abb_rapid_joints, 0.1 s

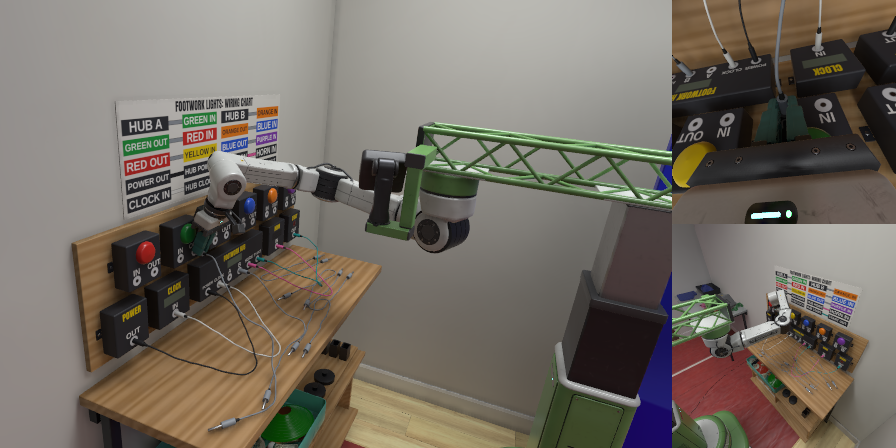R joints 23 93 -79 79 -108 88 -125, 929 179 261, 39 0 -92, -1 100 0, 13. Torso joints 415. Base. Camera 211 1095 753, 32 -89 -33, -92 -37 9
MoveAbsJ [22.7,93.4,-79.5,79.5,-107.7,88.2,-124.9], vmax, fine, tool0;
g_MoveTo 13.3;
Set_torso [414.9];
Set_base [0.0,0.0,0.0];

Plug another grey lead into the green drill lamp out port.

MoveAbsJ [22.8,93.4,-79.6,79.9,-108.8,87.3,-124.5], vmax, fine, tool0;
g_MoveTo 30.3;
Set_base [-0.1,0.0,0.0];
